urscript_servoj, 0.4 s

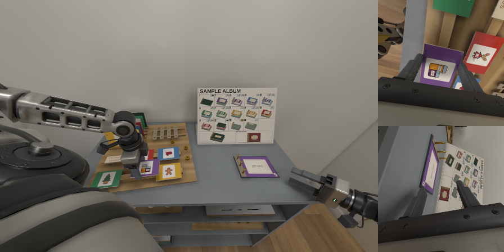R joints 74 27 -123 45 25 64 130, 563 -98 63, 14 97 -22, -20 25 95, 62. L joints 48 107 -76 136 78 -64 -11, 225 387 79, -1 1 -100, 70 71 0, 74. Torso joints 467. Base. Camera 108 53 504, 63 49 -60, 62 -79 0
servoj([1.2897, 0.4692, -2.1544, 0.7872, 0.4305, 1.1128, 2.2682]) # right
rq_move(110) # right
servoj([0.8399, 1.8626, -1.3303, 2.3817, 1.3544, -1.1196, -0.1854]) # left
rq_move(84) # left
set_torso([0.467])
set_base([0.000, 0.000, 0.0000])

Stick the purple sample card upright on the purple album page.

servoj([1.2895, 0.4688, -2.1545, 0.7862, 0.4306, 1.1135, 2.2685]) # right
servoj([0.9133, 1.4349, -1.1562, 2.3041, 1.3482, -1.4537, 0.0554]) # left
rq_move(94) # left
set_base([0.000, 0.000, 0.0001])
